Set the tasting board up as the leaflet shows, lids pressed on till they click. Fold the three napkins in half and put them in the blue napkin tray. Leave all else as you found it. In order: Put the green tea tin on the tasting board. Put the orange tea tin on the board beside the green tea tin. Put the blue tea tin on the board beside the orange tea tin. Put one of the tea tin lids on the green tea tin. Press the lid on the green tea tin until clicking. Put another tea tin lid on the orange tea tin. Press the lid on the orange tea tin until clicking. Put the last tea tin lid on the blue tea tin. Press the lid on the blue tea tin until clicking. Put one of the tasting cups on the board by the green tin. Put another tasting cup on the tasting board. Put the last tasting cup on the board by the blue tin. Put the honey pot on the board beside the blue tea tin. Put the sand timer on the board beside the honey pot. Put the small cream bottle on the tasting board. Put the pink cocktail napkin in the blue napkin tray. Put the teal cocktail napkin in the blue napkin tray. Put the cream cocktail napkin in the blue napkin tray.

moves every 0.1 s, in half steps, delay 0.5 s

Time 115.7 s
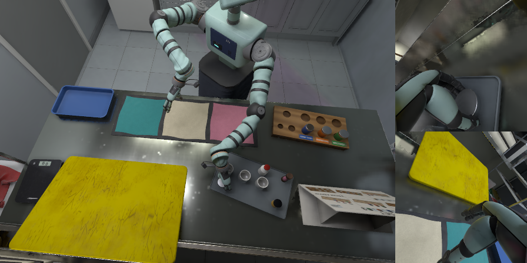C564 R479716392500600500431500428081t513490603i518589604m503590605e462661476 L539761302500600500454500589046t513492605i518433605m503434605e580712378

L502484504
L502468504
L501450506
L501436506
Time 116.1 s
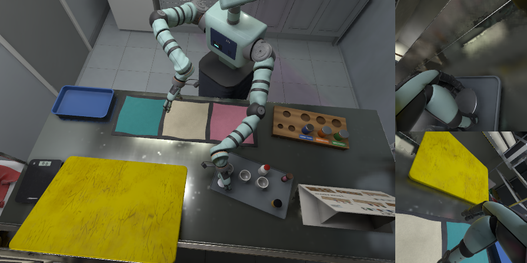C564 R479716392500600500431500428081t513490603i518589604m503590605e462661476 L539761302500600500454500589043t512490604i518434605m503434605e580712378

L501422506
L501416506e499462490
L509420508500502500500
L522430514500504500500
L540450527500508500500
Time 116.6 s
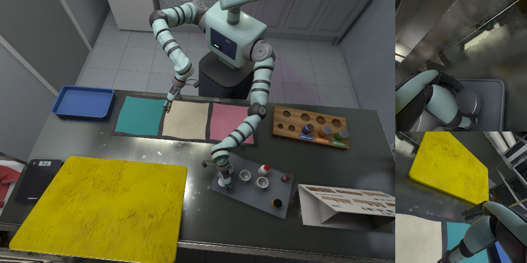C564 R479716392500600500431500428081t513490603i518589604m503590605e462661476 L539754302499600500454500589043t512490604i518434605m503434605e582709377

L557470538501512498500
L569484544501514498500
L574492547502514501500
L576496548502514501500
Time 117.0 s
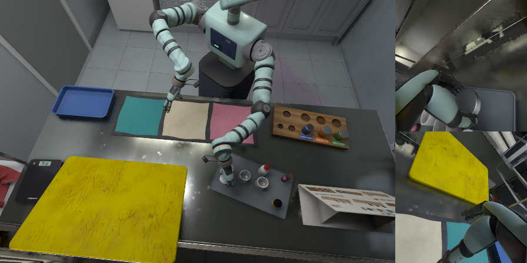C564 R478716392500600500431500428081t513490603i518589604m503590605e462661476 L540737302499600500455500589043t512490604i518434605m503434605e586703375

L576496548501516498500
L576496548501516498500
L576496548503516499500
L578494549503516499500
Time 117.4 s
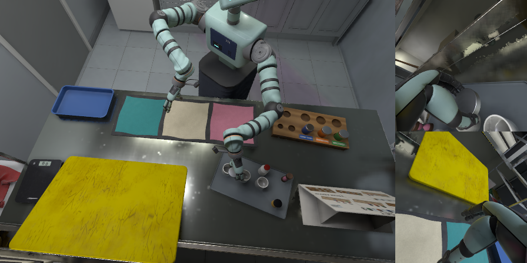C564 R479716392500600500431500428081t513490603i518589604m503590605e462661476 L553732310500600499463501593043t512490604i518434605m503434605e607705376

L579494548502514501500
L576496548502514501500e579448555
L572496551503516499500e572496558
L575496550501516498500e565546561
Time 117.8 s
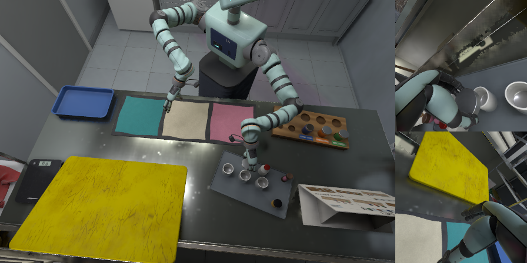C564 R479716392500600500431500428081t513490603i518589604m503590605e462661476 L570732320500600499475501597043t512490604i518434605m503434605e630699383

L580498546501514498500
L581496545501508498500
L581496545501504498500
L581498545
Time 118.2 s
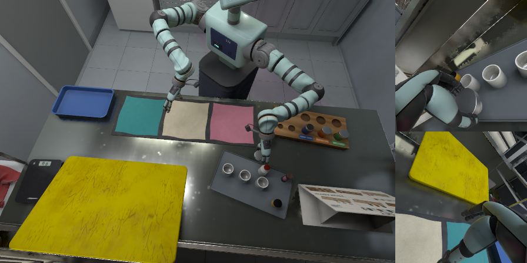C564 R479716392500600500431500428081t513490603i518589604m503590605e462660476 L586731330499600500486500599043t512490604i518434605m503434605e649690396

L581500545
L581502545500500500500
L581502545
L581500545e515536570
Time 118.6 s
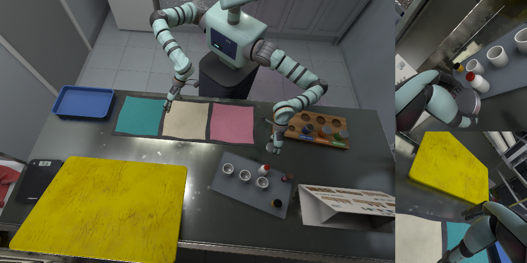C564 R479716392500600500431500428081t513490603i518589604m503590605e462661476 L603731340500600500495500600043t512490604i518434605m503434605e661704411

L579500543e512532568
L579500543e509526569
L581500545e507522569
L578500545e501522563
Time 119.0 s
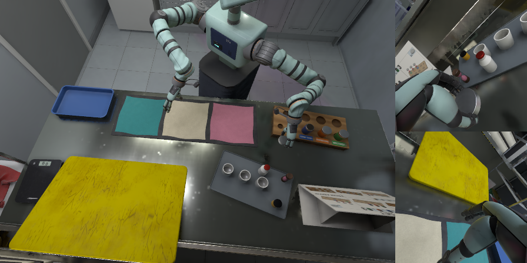C564 R479716392500600500431500428081t513490603i518589604m503590605e462661476 L620731349499600500496500600043t512490604i518434605m503434605e667713427

L578500545e498518557
L578500545e496514553
L575500543e495512550
L570506539e493514543
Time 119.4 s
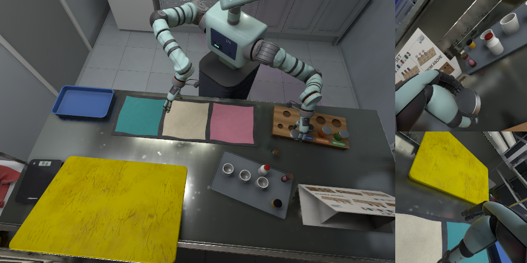C564 R479716392500600500431500428081t513490603i518589604m503590605e462661476 L637731358499600500496500600043t512490604i518434605m503434605e669719443

L560516536t500479496m501508498e488520535
L538528523e484528520
L515536510
L502534504
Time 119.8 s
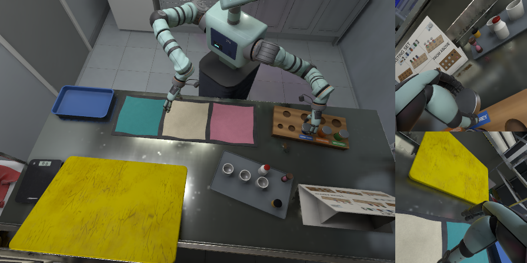C564 R479716392500600500431500428081t513490603i518589604m503590605e462661476 L654732368499600500496500600043t512490604i518434605m503434605e668723456

L499526502
L501512503
hold
hold
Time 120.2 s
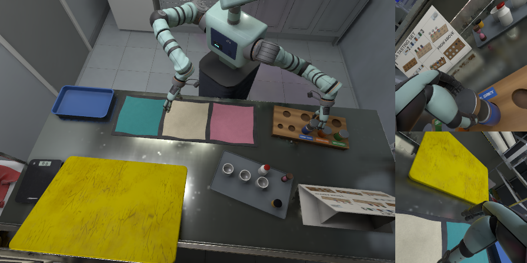C564 R479716392500600500431500428081t513490603i518589604m503590605e462661476 L665737374499600500496500600043t511490604i518435605m503434605e665729462

hold
Lt503478497i499514498
hold
L499496502
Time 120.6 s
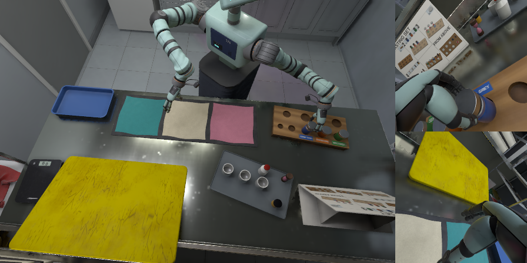C564 R479716392500600500431500428081t513490603i518589604m503590605e462661476 L665742374500600500496500600043t511490604i518435605m503434605e663731462

hold
hold
L499498502
hold
L496500502
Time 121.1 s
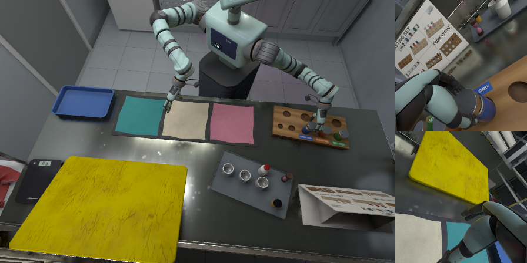C564 R479716392500600500431500428081t513490603i518589604m503590605e462661476 L665742374500600500496500600043t512490604i518435605m503434605e663731462

L496502502
L498504503
L501504503
L501502503
L501502503
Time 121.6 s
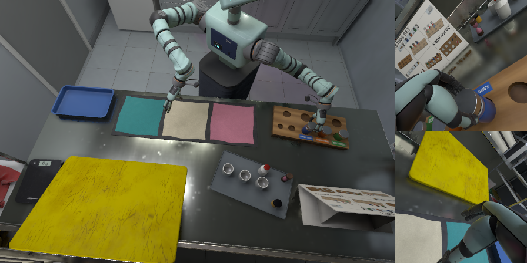C564 R479716392500600500431500428081t513490603i518589604m503590605e462661476 L664743373500600500496500600043t512490605i518434605m503434605e663731462

L501504503
L501504503
L501502503
L501502503
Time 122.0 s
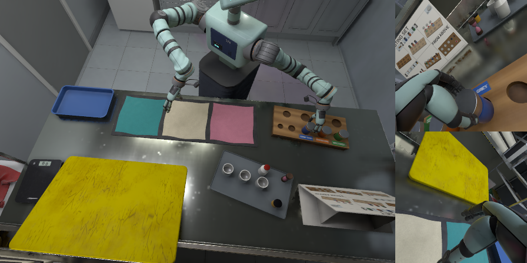C564 R479716392500600500431500428081t513490603i518589604m503590605e462661476 L664744373500600500496500600043t512490605i518434605m503434605e662733462

L499502502
L498502503
L499502504
L501502503
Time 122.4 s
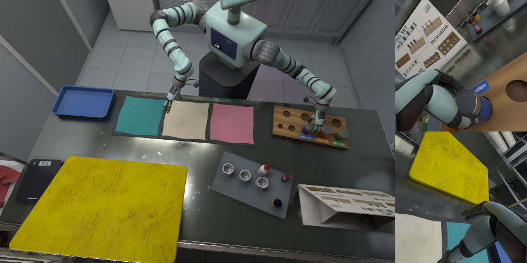C564 R479716392500600500431500428081t513490603i518589604m503590605e462661476 L664746373500600500496500600043t512490605i518434605m503434605e662734462

L501496503
hold
hold
hold
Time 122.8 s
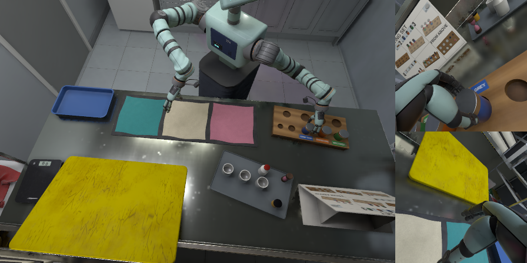C564 R479716392500600500431500428081t513490603i518589604m503590605e462661476 L664747373500600500496500600043t512490605i518434605m503434605e661734463

hold
hold
Lt502479497i500513498m500507499
Lt501490499i500506499m500503499
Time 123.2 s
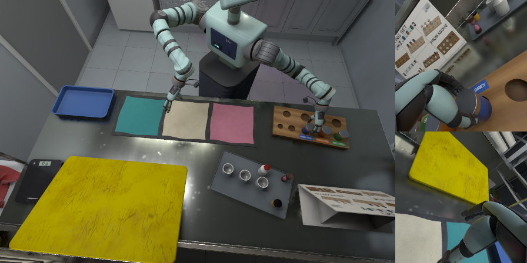C564 R479716392500600500431500428081t513490603i518589604m503590605e462661476 L664747373500600500496500600043t512490605i518435605m503435605e661734463

Lt500501500i499500500m501500500
Li500499500m500499500
Lt500501500i500498500m500498500
Lt500501500i500498500m500498500
Lt500503500i500497500m500497500
Lt500505500i500494500m500494500
Lt500503500
Lt500501500
hold
Lt501499500
hold
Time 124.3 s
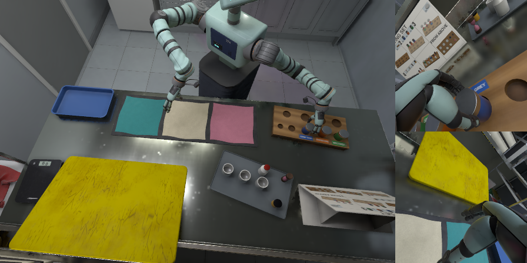C564 R479716392500600500431500428081t513490603i518589604m503590605e462661476 L664747373500600500496500600051t512494605i518430605m504431605e661734463

L501494503
L499488502501500498500
L499482502
L499476502
L500480500
hold
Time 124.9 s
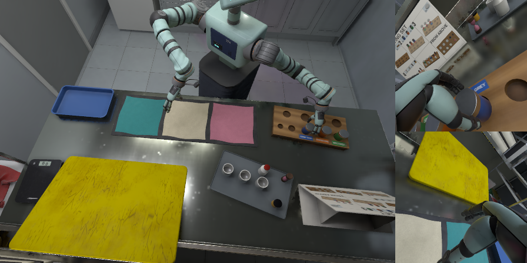C564 R479716392500600500431500428081t513490603i518589604m503590605e462661476 L664747373500600500496500600057t513496605i518426605m503426605e661734463

hold
Li500501500m500501500
L499496504t500494500i500506500m500506500
Lt500488500i500512500m500512500
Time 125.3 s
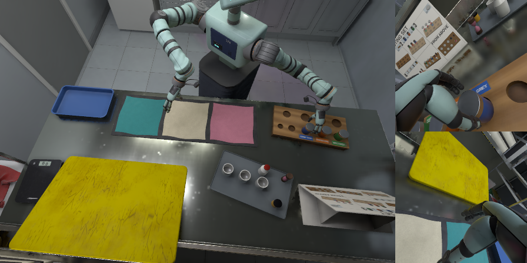C564 R479716392500600500431500428081t513490603i518589604m503590605e462661476 L664743373501600501496499600057t513496605i518426605m503426605e664731462

Lt500489500i500512500m500512500
Lt500489500i500512500m500512500
Lt500490500i500510500m500510500
Lt500491500i500506500m500505500
Lt500496500i500504500m500504500
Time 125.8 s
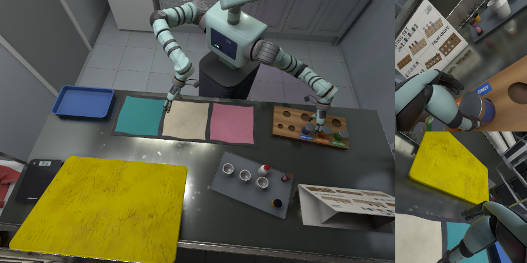C564 R479716392500600500431500428081t513490603i518589604m503590605e462661476 L664743373500600501496499600050t513493605i518430605m503430605e664731462

Lt500500499i500501500m500501500
Lt500495499i500505499m500503500
Lt500498500i500501500m500501500
Lt500495499i500504499m500502499
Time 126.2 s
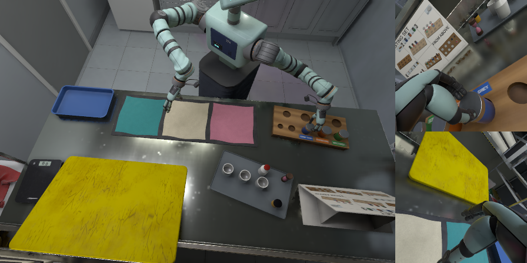C564 R479716392500600500431500428081t513490603i518589604m503590605e462661476 L664743373500600501496499600022t513479605i518444606m503444605e664731462

Lt499500500i500498500m500499500
hold
hold
hold
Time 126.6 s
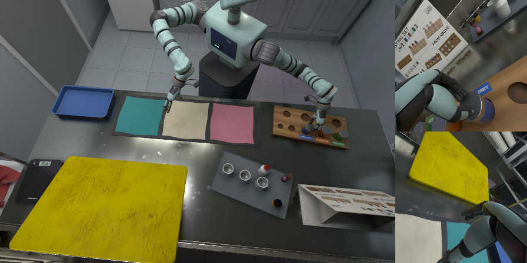C564 R479716392500600500431500428081t513490603i518589604m503590605e462661476 L664743373500600501496499600015t513475604i518448605m503447605e664731462

L501502503
L501508503
L499510502
L501514503
